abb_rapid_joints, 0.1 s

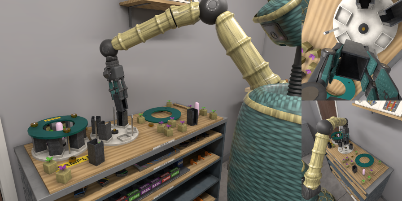R joints 147 -1 22 83 -15 -76 116, 770 -43 1093, -12 -11 -99, 99 -3 -12, 44. Torso joints 511. Base. Camera 46 690 1362, 56 -78 -28, -81 -59 0
MoveAbsJ [147.2,-1.2,22.3,82.5,-15.0,-75.8,116.4], vmax, fine, tool0;
g_MoveTo 43.5;
Set_torso [511.1];
Set_base [0.0,0.0,0.0];

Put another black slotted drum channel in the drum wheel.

MoveAbsJ [144.2,-3.9,20.9,78.0,-11.9,-76.6,121.9], vmax, fine, tool0;
g_MoveTo 37.7;
